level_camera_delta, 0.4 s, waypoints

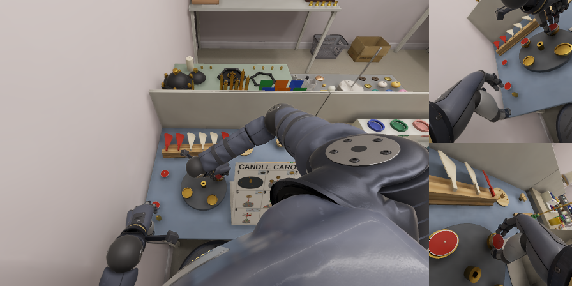R 20 755 351, 9 99 -10, 71 0 70, 36, tips 15 19 125, 24 70 126, 7 70 126, -10 43 56, -22 41 51. L -214 669 133, -6 100 -1, 17 0 -99, 52, tips 15 -13 125, 24 -80 126, 6 -80 125, -10 -41 66, -21 -39 59. Base. Head -35 55. Camera 1575, 0 82 57, 100 0 0

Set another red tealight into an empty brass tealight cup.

R484473502500493500514t500495500i500510500m500509500r500498505l501499505 L499501500501498493501t499501500i500500500r500500500l500500500 B500500500 E501500
